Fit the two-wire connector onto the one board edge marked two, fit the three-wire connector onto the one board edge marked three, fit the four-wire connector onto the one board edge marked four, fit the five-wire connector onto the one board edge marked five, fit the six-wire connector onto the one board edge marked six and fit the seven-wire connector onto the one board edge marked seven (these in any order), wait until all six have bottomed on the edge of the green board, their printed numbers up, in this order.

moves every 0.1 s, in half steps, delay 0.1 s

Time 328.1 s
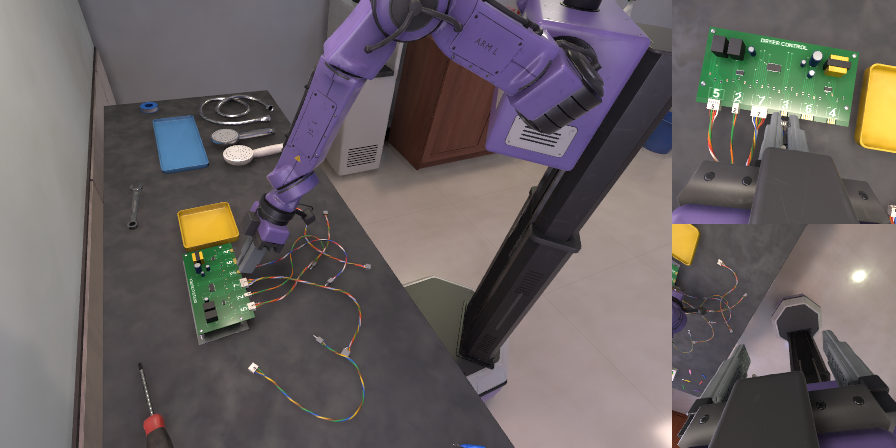C542 R526546461500600500536500593094e589496516 L467646371457586474459507591009e525522381

L491500496499500502500
L489500495
L489500495499500502500
L488500497499500502500
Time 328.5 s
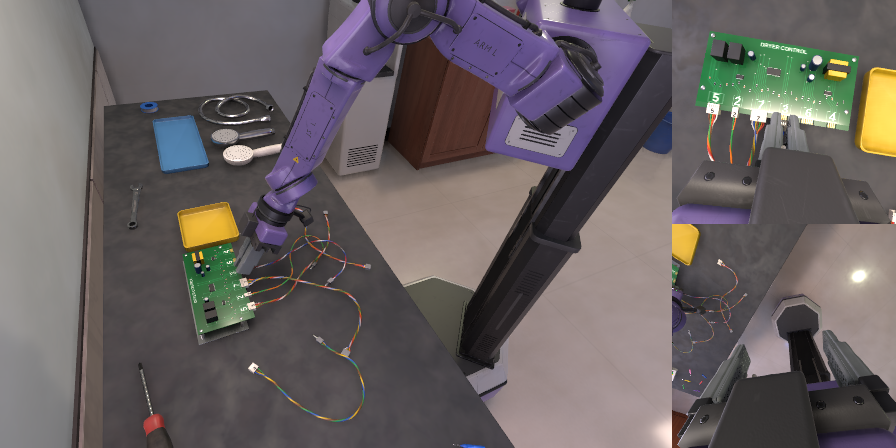C542 R526546461500600500536500593094e589496516 L465646370456586474459507591009e525523381

L486500496
L485502495498500504500
L483502494
hold
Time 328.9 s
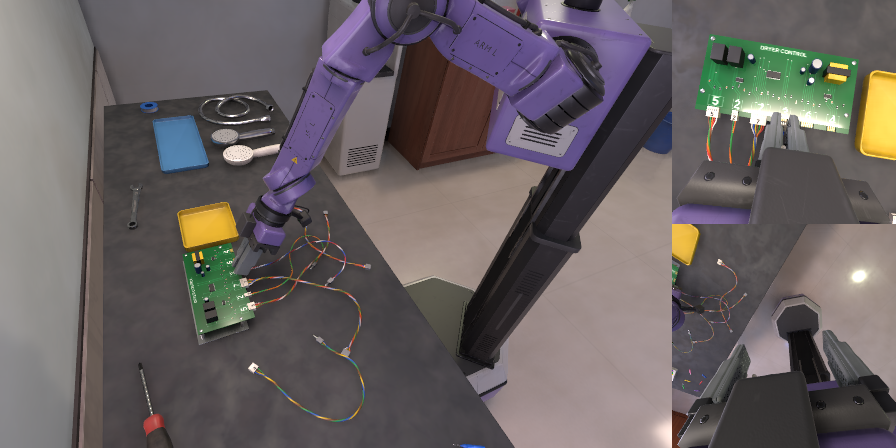C542 R526546461500600500536500593094e589496516 L465646370456586474459507591009e525523382

hold
L496500498500500500500
L502500501
L504500502501500498500
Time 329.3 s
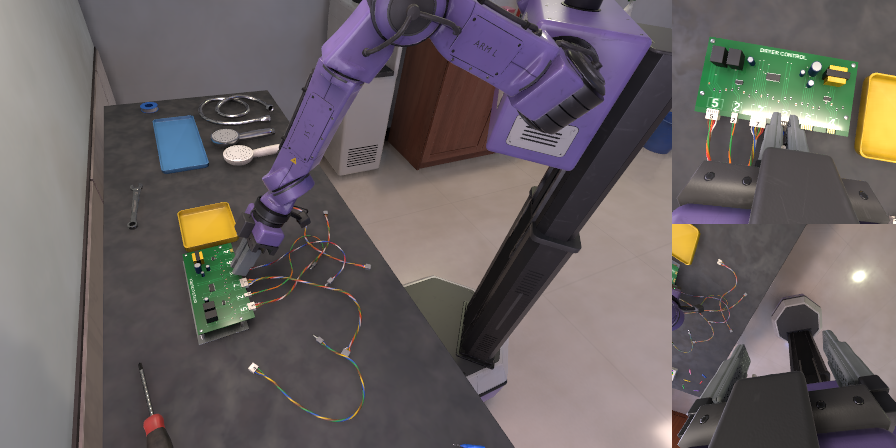C542 R526546461500600500536500593094e589496516 L464646370456586474459507591009e525523382

hold
hold
hold
hold
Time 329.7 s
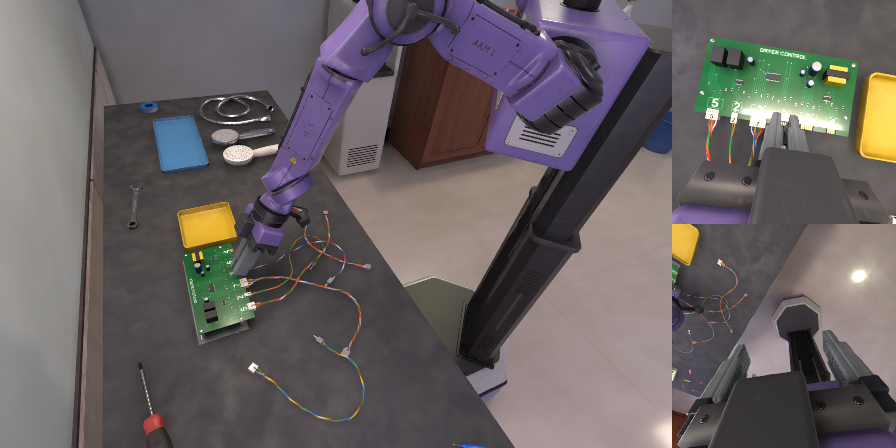C542 R526546461500600500536500593094e589496516 L464646370456586474459507591009e525523382

hold
L503500503500500500515
L504500502500500500506
hold
hold
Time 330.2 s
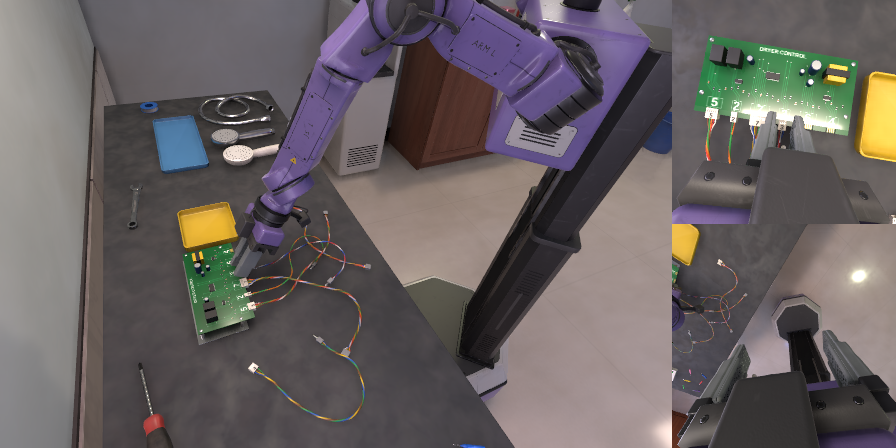C542 R526546461500600500536500593094e589496516 L464646370456586474459507591015e525523382

L502492501
L505482504
L512464517
L522446539
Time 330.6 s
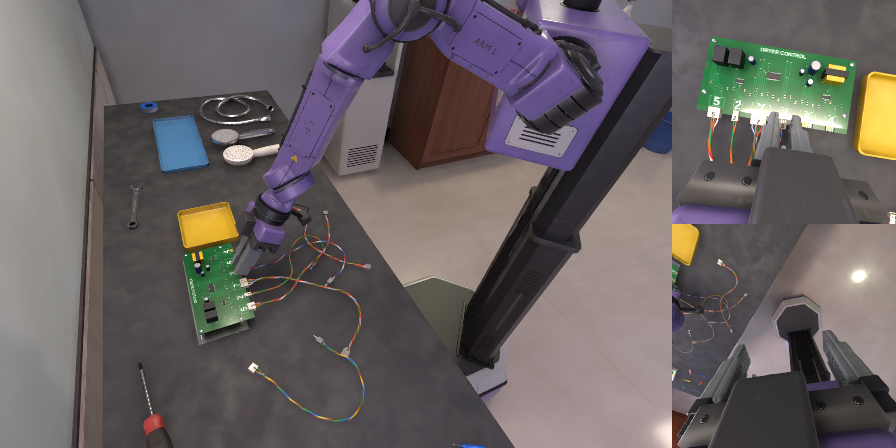C542 R526546461500600500536500593094e589496516 L465644370456586474459507591015e525522382

L527446570502500501513
L527462605
L525482633504500500500
L522494644504500500500
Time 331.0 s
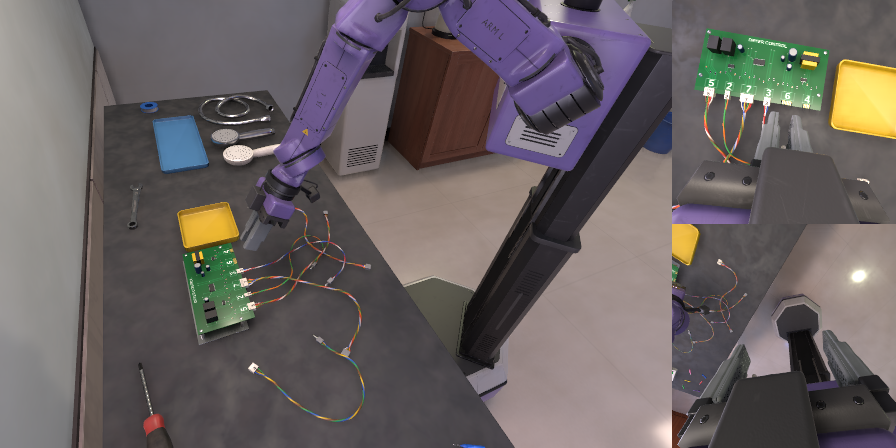C542 R526546461500600500536500593094e589496516 L469636385455586475459506591015e529514390

L522500649504500500500
L523500651506500501500
L523508645
L520520633505500503500
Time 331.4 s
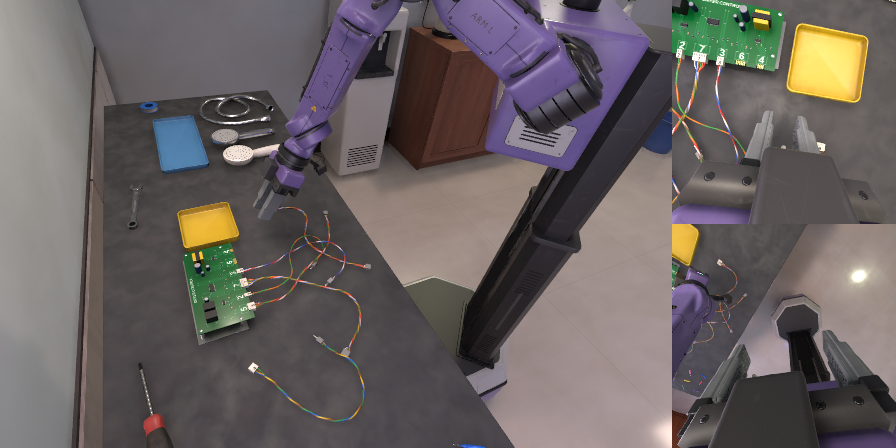C542 R526546461500600500536500593094e589496516 L472637409455586477459503591028e530515402

L517532607506500501500
L510534575
L506526545
L504516524502502501500
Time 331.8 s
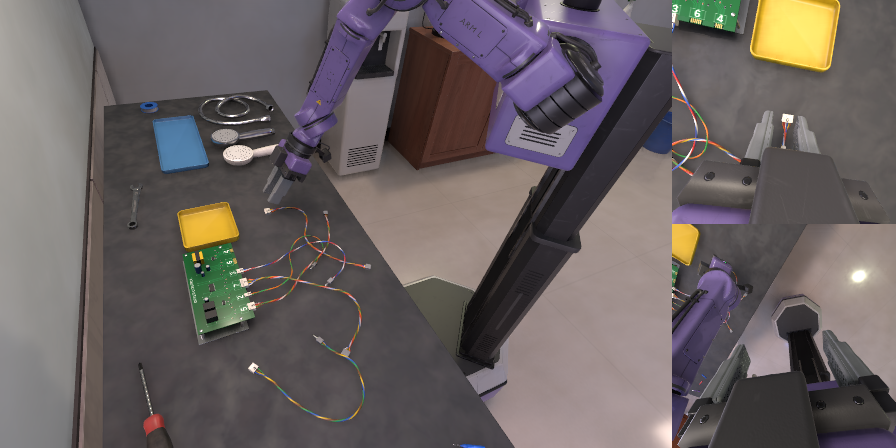C542 R526546461500600500536500593094e589496516 L474642424455587479459501591028e529520409

hold
hold
L500500500
hold
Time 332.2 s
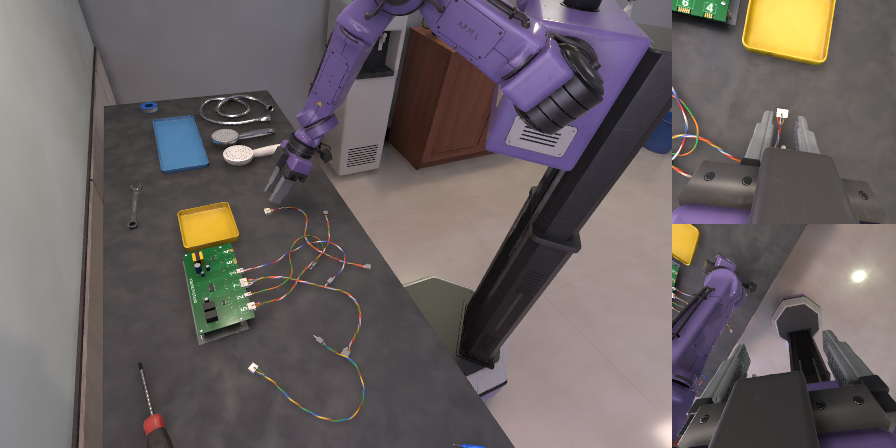C542 R526546461500600500536500593094e589496516 L474642425454587480459500591028e529521410

hold
hold
L493514497500498500500
L487532494500496500500
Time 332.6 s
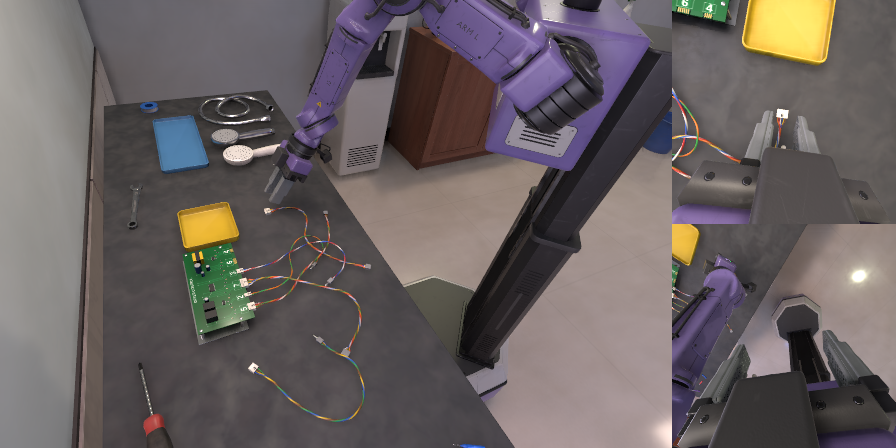C542 R526546461500600500536500593094e589496516 L474643425454587480459500591028e529521410

L484544491
L484546492
L487536494
L491526496
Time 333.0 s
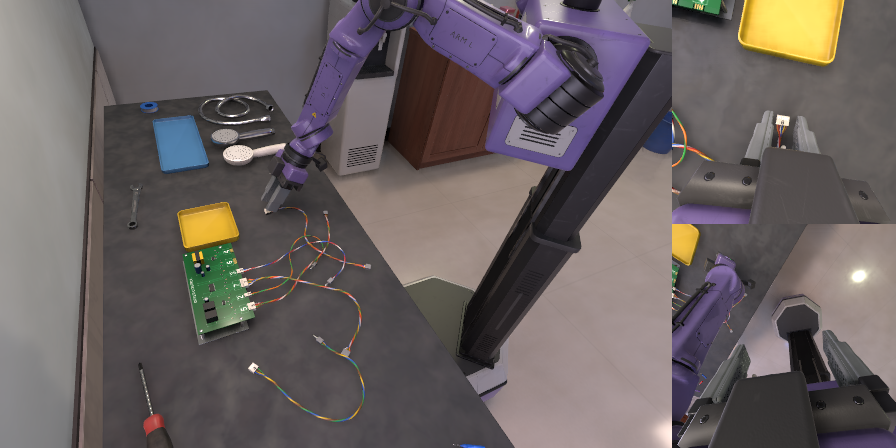C542 R526546461500600500536500593094e589496516 L471650424455587479458500591028e526528410

hold
L498506499
hold
L500502500
